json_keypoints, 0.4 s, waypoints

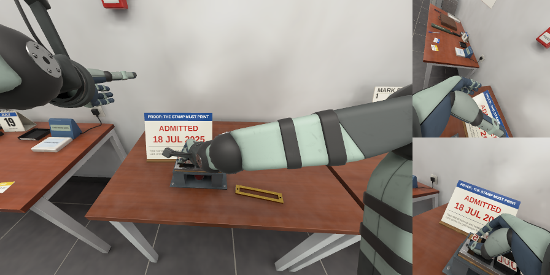R 472 44 135, 19 53 -83, 98 -17 11, 5, tips 15 27 104, 14 50 105, 6 38 53, -9 36 47. L 477 161 381, 86 -46 -21, -34 -84 43, 81, tips 13 10 103, 18 -89 104, 3 -89 105, -11 -90 102. Base. Camera 139 -8 475, 79 -8 -61, -10 -100 0
{"right": {"points": [450.1, -18.8, 234.8, 460.3, 46.6, 133.9, 484.6, 42.3, 136.6], "thumb": [14.8, 26.6, 104.1], "index": [13.7, 50.2, 105.1], "middle": [5.6, 37.8, 52.7], "ring": [-9.1, 35.8, 47.3]}, "left": {"points": [373.8, 215.9, 406.3, 459.9, 118.4, 401.9, 494.4, 202.7, 359.2], "thumb": [12.6, 10.3, 103.3], "index": [17.7, -89.0, 104.3], "middle": [3.4, -89.5, 105.3], "ring": [-10.6, -90.1, 102.1]}, "base": [0.0, 0.0, 0.000]}

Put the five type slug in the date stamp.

{"right": {"points": [445.4, -20.3, 224.6, 461.7, 44.1, 124.1, 481.2, 40.7, 127.1], "thumb": [14.9, 38.6, 100.1], "index": [15.0, 39.9, 101.3], "middle": [5.6, 37.9, 52.6], "ring": [-9.1, 35.9, 47.3]}, "left": {"points": [374.1, 215.7, 406.2, 460.2, 118.3, 401.8, 494.7, 202.6, 359.1]}, "base": [-0.2, -0.3, 0.000]}
